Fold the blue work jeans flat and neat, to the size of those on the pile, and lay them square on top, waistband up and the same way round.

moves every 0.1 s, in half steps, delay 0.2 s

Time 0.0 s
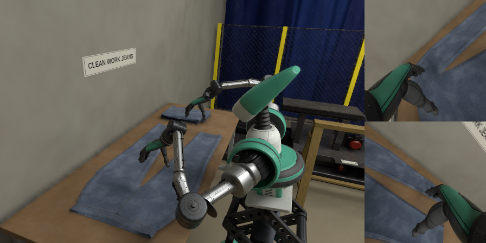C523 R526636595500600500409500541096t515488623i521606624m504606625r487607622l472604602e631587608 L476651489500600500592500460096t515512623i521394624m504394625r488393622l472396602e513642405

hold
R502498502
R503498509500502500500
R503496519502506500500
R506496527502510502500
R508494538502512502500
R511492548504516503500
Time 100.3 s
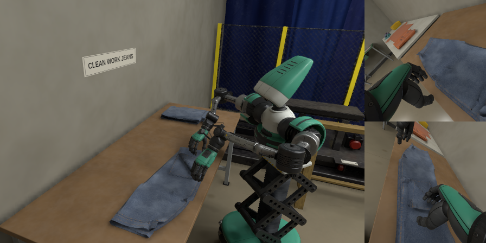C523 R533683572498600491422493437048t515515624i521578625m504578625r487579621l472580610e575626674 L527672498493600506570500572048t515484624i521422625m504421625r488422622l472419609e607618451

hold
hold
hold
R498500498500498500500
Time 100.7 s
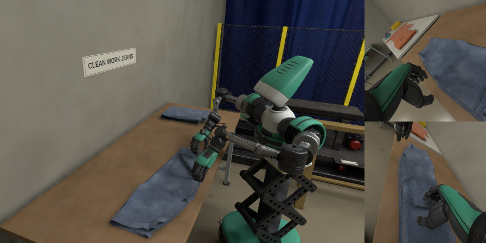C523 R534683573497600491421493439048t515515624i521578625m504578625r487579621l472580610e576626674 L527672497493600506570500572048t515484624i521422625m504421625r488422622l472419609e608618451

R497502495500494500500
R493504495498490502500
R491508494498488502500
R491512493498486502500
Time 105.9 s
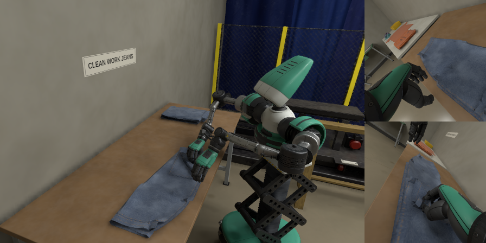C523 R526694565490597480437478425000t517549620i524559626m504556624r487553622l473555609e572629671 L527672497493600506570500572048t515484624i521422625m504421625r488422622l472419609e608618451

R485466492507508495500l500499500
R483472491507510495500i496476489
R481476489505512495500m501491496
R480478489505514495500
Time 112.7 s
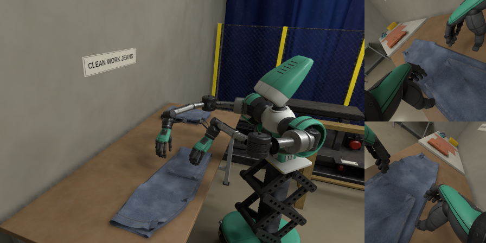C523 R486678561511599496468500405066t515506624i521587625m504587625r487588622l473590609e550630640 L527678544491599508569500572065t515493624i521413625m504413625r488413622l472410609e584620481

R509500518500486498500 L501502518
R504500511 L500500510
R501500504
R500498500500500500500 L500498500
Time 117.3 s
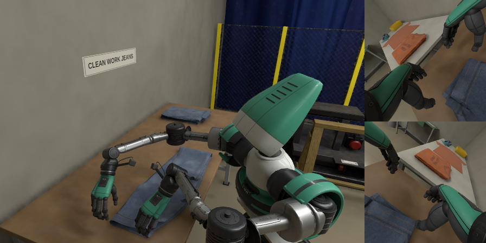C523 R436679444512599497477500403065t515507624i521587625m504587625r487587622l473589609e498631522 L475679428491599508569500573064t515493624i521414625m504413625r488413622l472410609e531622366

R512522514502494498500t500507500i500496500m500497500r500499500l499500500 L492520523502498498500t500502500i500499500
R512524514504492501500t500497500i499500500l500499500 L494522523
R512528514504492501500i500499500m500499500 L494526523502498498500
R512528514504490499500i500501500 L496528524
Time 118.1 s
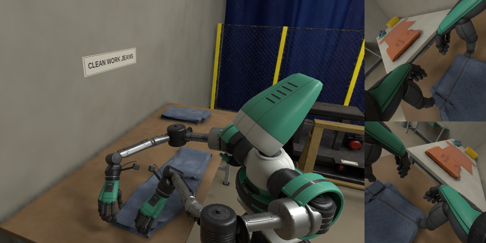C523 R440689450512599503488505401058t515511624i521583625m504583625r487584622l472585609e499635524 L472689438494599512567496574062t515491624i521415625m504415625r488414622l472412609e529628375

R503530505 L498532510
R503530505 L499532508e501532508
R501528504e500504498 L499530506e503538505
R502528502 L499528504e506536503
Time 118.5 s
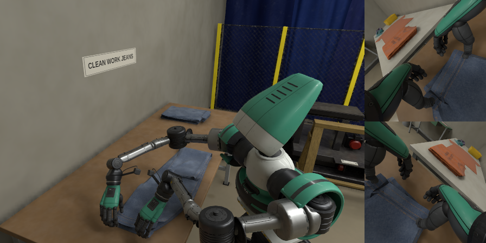C523 R441697451512599504489505401058t515511624i521584625m504583625r487584622l472585609e499637524 L472696440495599512567495574062t515491624i521415625m504415625r488414622l472412609e528633377

R502522500 L500524502e506528503
R502520500 L502522502e504526501
R502514502
R502512502
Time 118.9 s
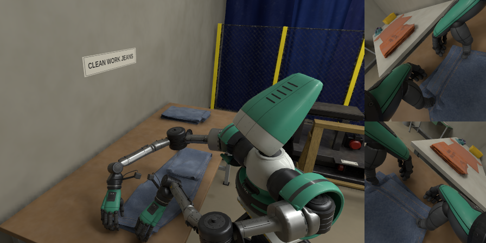C523 R441701451512599504489505401058t515510624i521584625m504583625r487584622l472585609e500638524 L472701440495599512567495574062t515491624i521415625m504415625r488414622l472412609e529639378

L500510500
Lt500501500
Rt501502500i500498500m500499501r500498500l500498500 Lt500499500i500502500m500502501r500503500l500502500
R501512504t501506500i500497500m500499500r500494500l500495500 L502508502500500500500t500495500i500503500m500501500r500507500l500506500
R501512506t501515499i500493500m500497500l500495500 L503508505t501487499i500507500m500503500e504516503
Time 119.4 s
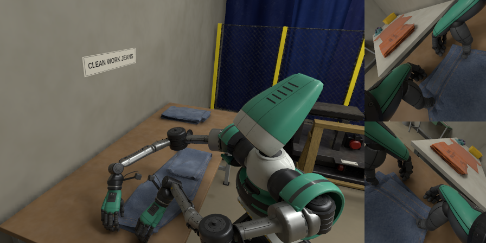C523 R441701451512599504489505401058t514510624i521583625m504583625r487583622l472584609e499638524 L472701440494599512567495574061t515491624i521416625m504415625r488415622l473414609e529640378

R501512508t502527496i500487499m500493499r500496500 L503508507t502475497i499512500m500507500e506522503
R501512508t502531494i500486498m500490499r500497500l500498500 L503508505t503463491i499519497m500512499r500503500l500502500e506522503
R501512506t503532492i500485497m500489499r500495500l500495500 Lt503462488i499521496m500514498r500505500l500505500
R500510502500498498500t499492502i500504501m500500502r500498500l500498500 L500508500t502475491m500511498r500507500l500507500
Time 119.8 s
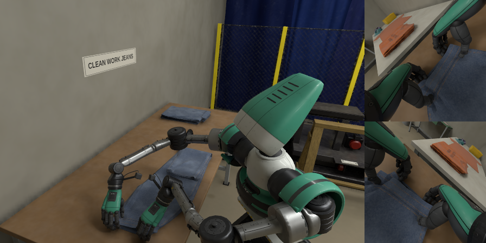C523 R441701453512599504489506401033t516525623i521571625m504577624r487578622l472580609e500638524 L473701442494599512567495574032t516472622i520428625m504421625r488421622l473419609e530643378

R500510502t499491503i500503502r500496500l500496500 L502506502t500497499i500503499m500505499r500504500l500504500
R501508504t498490503i500501501m500502501r500494500l500495500 L505506505502500498500t499515506i501495502m500500501r500503500
R502510511502500498500t498494502i500498500r500496500l500496500 L505506505t498526508i501489503m500497502r499500500l500498500
Rt498493502i500499500m500498501 L505506507t498524507i501491502m500499502r500503500l500501500
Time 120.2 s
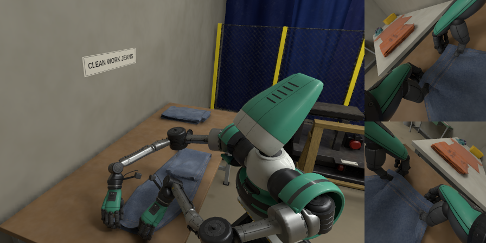C523 R441701452512599504490505401026t517531622i521570625m504574625r488573622l472574609e500638524 L473702441494599512567496574010t517457618i520435623m504428624r488424622l472424609e530643379

R500512510t499492502i500502500r500501500l500501500 L505506507t498522505i500495501m500499502r500502500l500501500
R500512510504500499500t499494501i500500501m500498500r500499500l500499500 L505508507t498518503i500501500m500502501r500503500l500503500
R500512512t499496501i500499500r500497500l500497500 L505510507501500496500t498517502m500503500r500502500
R500512512t499505499i500494499m500498499r500495500l500495500 L505510507t498507502i500503500m500504500r500503500l500503500
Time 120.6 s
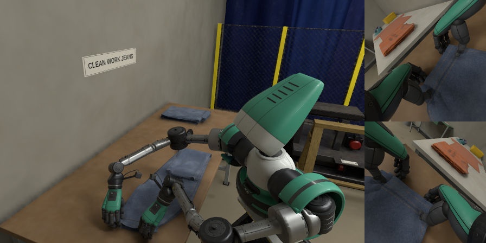C523 R442701453513599505490506401027t517529623i521570625m504573625r488571622l472573609e500638525 L474701442494599513567495574031t516473624i521427626m504427626r488427622l472425609e530643379

R500512512t500518495i499488497m500494499 L505510507t499498500i500503499m500502499r500506500l500506500
R500512510504500499500t502528489i499483495m500491498r500497500 L507510507502500498500t500484496i500508498m500504498
R501510508t502532484i499482493m500489497r500497500l500498500 L505510507t502472490i499515496m500508497r500505500l500505500
R499510508504500499500i500483493m500490497r500496500l500497500 L504510503500500498500t503466485i499520494m500510497
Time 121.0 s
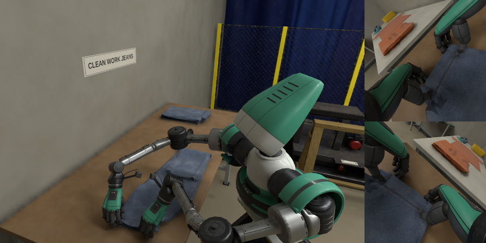C523 R442701455513599507490508401008t517542620i520562624m504568624r488566622l472568609e500638525 L475701444495599514567493574024t516471623i521431625m504431625r488433622l472431609e530644379

R498508510504500499500t502520489i500483494m500491498r500496500l500496500 L502508502500500498500t503471486i499518494m500510497r500502500l500502500
R498508510506500499500t502519490i500482494r500496500l500496500 L505506505t502480490i500515495m500509497r500503500l500503500
R500508510t501520489i499480493m501494499l501497500 L505506505503502496500i500517494m500509497r500504500l500504500
R500508510t501522488i498479492m501493498r500496500l501496500 L505506505t502482490m500510497r500504500l500504500
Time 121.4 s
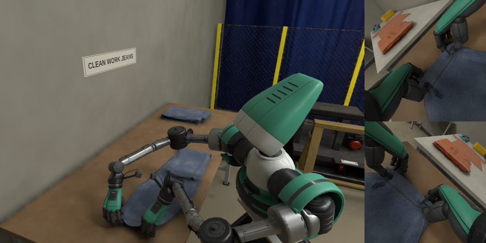C523 R442701455513599509490510401000t519548618i522561624m504561623r488563622l472564609e500637525 L475702444496599515566492574000t517451617i521438624m504436623r488436622l472434609e530644379

R500508512r500496500 L505506505503500494500t502481489i499519493r500504500l500504500
Rt501523487i498478491m500493498r500496500l500497500 Li498520493m501510497
R498510510502502500500t502523486i500477491l500498500 L505506505503500496500t502480488r500502500
Rm500492498r500497499 L507506505t502479488i498521492m501510497r500502500l500501500
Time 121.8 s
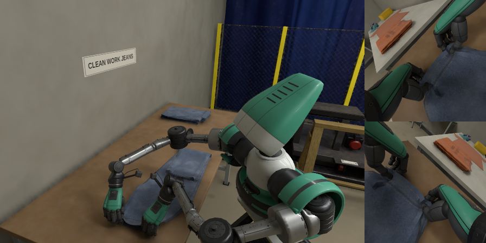C523 R442701456513599510490511401000t518549619i519561625m504560623r488560622l473560609e500637526 L475702445498599516567489574000t518451618i522438624m504439624r488441622l472439609e530644379

Rt502524485i499476490m500492497r500497499l500498500 Li500522491l500502500
Rm500494498r500496499l500498500 Lt503478487m500511496r500502500
Rt501525485i494476490l500498500 Li499523491
L502508502t501478487l500501500
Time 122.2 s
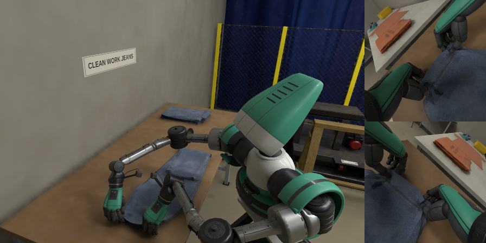C523 R442701457513599510490511401000t519550619i524561625m504555622r488558622l473558609e500637526 L476702445498599517567489573000t519450618i524438625m504440624r488443622l472441609e530645379

Ri498475489m500495498r500497500l500499500 Lr500501500
Rt503525484i501474489r500497500l500499500 Li502524491m501510496
Rm501495498 Lt504478487
Lr500501500l501501500
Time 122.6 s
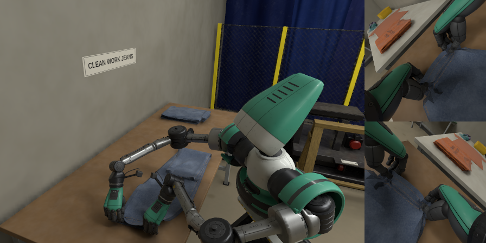C523 R442701457513599510490511401000t518550619i519561626m503555622r487557623l472556609e500637526 L476702445498599517567489573000t517450618i517438625m503441624r488444622l472442609e530645379

Rt502526484m501495498r500497499l500499500 Lt502477486i500524490m501510496
Rr500497499 Li499525490r500501500l500502500
Lr500501500
Ri497473488m500494497 Lt501476486m500510496
Rt501526483 Lm500510496r500501500
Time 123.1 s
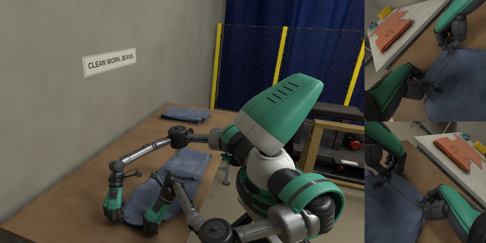C523 R442701457513599510489511401000t520550620i522561626m504554623r487555622l472555609e500637526 L476702445498599517567489574000t520450619i524439626m505443624r488445622l472443609e530645379

Rr500497499l500499500 Lt499475485r500501500l500501500
Rm501495498 Lt499475485r500502500
R501506504 L498500500m500510496
R501496504 L498490498500500500500
R500484502498500500500 L498480498498500502500i491525489l500501500
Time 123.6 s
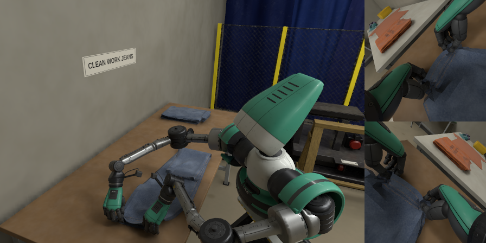C523 R442701457513599510489511401000t520550620i523561626m504553622r487554622l472554609e500637526 L476701445499599517567488574000t522449619i529439626m504445624r488447622l472445609e530645379

R500472502 L500470498t498477486i491524490r500501500
R502462500496500499500t499521488i496476491m500497499 L502464498496500501500t498484491i492521492m500505497
R502458500496500501500t498514493i497480493m500499500 L502462498495500503500t498491496i495518494m500503498
R500458500496500501500t497508497i497484495m500501501 L500458500495500503500t498494498i497516495m501501499l501501500e494476501
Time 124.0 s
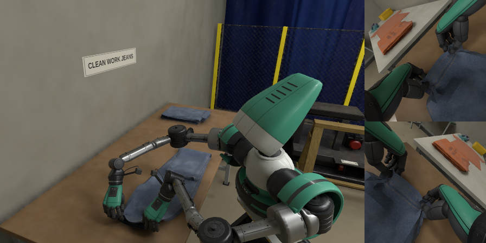C523 R442696457513599508489510401000t520550620i524561626m504553622r487553622l472554609e501636528 L476696445498599515567490574000t519449619i523437627m504447624r488448622l472446609e530642378

R500458502496500499500r501498500l500499500 L500456500497500504500e494474501
R502456502496500499500 L502456502498500502500e494468501
R501452504 L504456503498500502500m500502499e493458503
R503454507498500500500 L503454507498500502500e493458507
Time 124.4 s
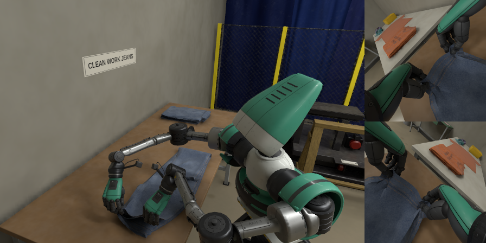C523 R442686457512599505489506401000t520549621i523560627m504553623r488552622l472553609e501633530 L476687445495599513567494574000t519449620i522437627m504447624r488448622l473447609e529637379

R502452511496500499500 L505452509498500502500e494458509
R504452513 L504452513498500502500e496454512
R505452517498500500500 L506452515498500502500e497454516
R507452519498500500500 L507452517498500502500e497458518
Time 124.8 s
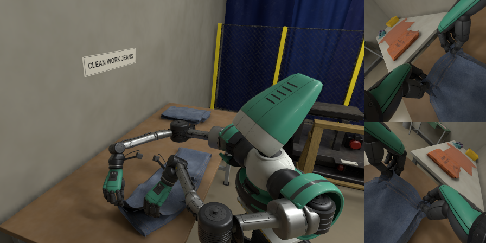C523 R442678459513599503489505401000t520549621i523560627m504553623r488552622l472553609e503630532 L477678447494599512567495574000t519449620i522437627m504447624r488448622l473447609e528628380

R509454520498500500500 L507454517498500502500e499456520
R507456521498500500500 L507456519e501456520
R506456523498500502500 L507456521498498502500e502458525
R508460526498500500500i498484494 L510460524e504456525
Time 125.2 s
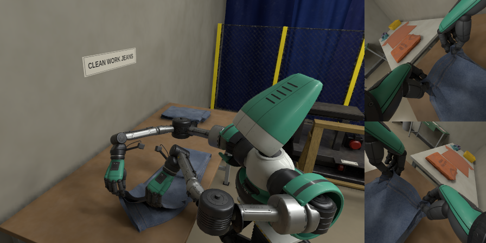C523 R444668463512599502489503401000t520549621i523560627m504553623r488552622l472553609e505627535 L478669450493599510567497574000t519449620i522437627m504447624r488448622l473447609e527619384

R510462526498500500500 L510462526498500502500e504462525
R508462524496500499500t498512495i498482494m500499500 L508462526e506462523
R509470522t498511495i498483494 L508468524e506466527
R505470521t498510496m500500499 L507470521500500502500e508462526
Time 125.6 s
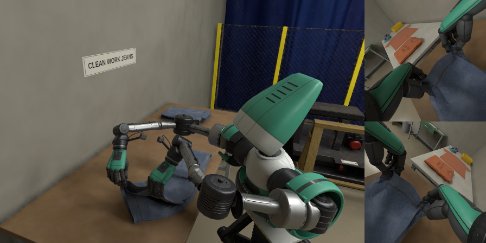C523 R446661468512599500489501401000t520549621i523560627m504553623r488551622l472553609e507626539 L480661455492599509567499574000t519449620i522437627m504447624r488448622l473447609e528611389

R507474519l500499500 L507476519e505480521
R506480513 L506482513498500502500e503488517
R503490507m500499500 L503490505e501498508
R502498502500500500500 Le499500504
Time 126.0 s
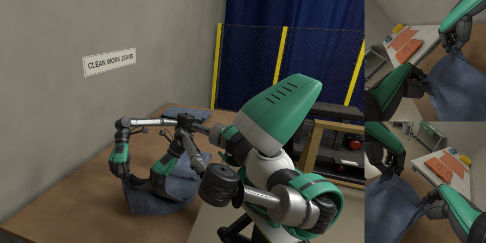C523 R447656472512599499489500401000t520549621i523560627m504554623r488551622l472552609e509624541 L481656460491599508567500574000t519449620i522437627m504447624r488448622l473447609e529606394

R500500500 L500498500502500500500
hold
hold
hold
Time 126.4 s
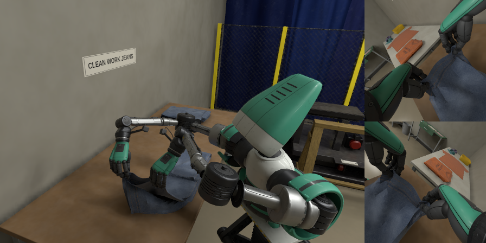C523 R447656473512599499489500401000t520549621i523560627m504554624r488551622l472552609e509625542 L481655460491599508567500574000t519449620i522437627m504447624r488448622l473447609e529606394

R500496498
hold
hold
hold
hold
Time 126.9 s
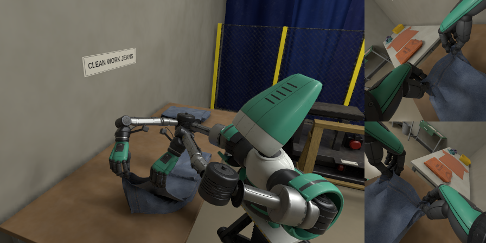C523 R447655472512599499489500401000t520549621i523560627m504554624r488551622l472552609e509624541 L481655460491599508567500574000t519449620i522437627m504447624r488448622l473447609e529606394

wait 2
B499499500
B497497500
B494493500
B491489500
B488485500
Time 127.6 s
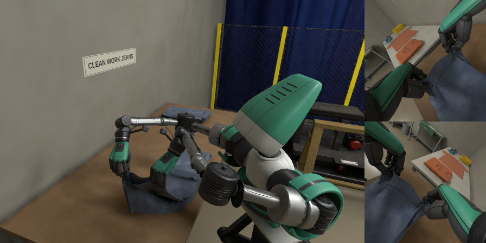C523 R447655473512599499489501401000t520549621i523560627m504554624r488551622l472552609e509624543 L481656460491599509567500574000t519449620i522437627m504447624r488448622l473447609e530606395

B485482500
B482478500
B479475500
B476472500
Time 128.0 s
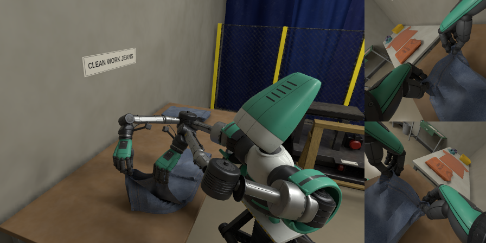C523 R450655481512599499489500401000t520549621i523560627m504554624r488551622l472552609e513624551 L485656468491599509567500574000t519449620i522437627m504447624r488448622l473447609e534606404

B474470500
B472467500
B470464500
B468462500
